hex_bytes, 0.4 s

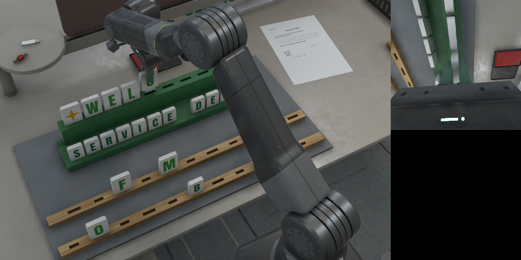R -133 1058 1033, 0 100 0, -46 0 89, 11. Base. Camera 1223, 0 78 62, 100 0 0

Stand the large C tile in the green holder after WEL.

80E7F4876800800800FFF800800800
